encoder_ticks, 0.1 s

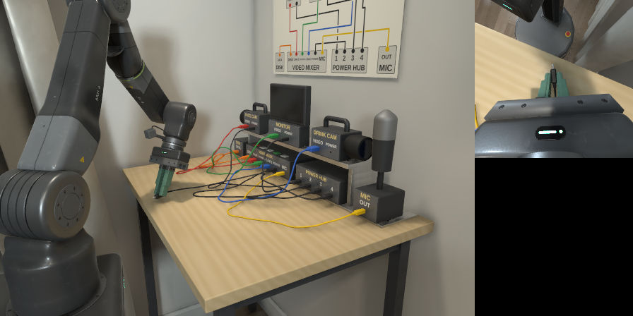R joints -57 40 91 10 75 -163, 288 305 29, -37 -26 -89, -58 81 0, 11. Torso joints 369. Base. Camera 207 -629 375, 30 91 -27, 95 -32 -3
1397,2505,3079,2161,2898,194,11,369,0,0,2048

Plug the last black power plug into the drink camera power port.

1403,2465,3066,2162,2948,209,0,369,0,0,2048
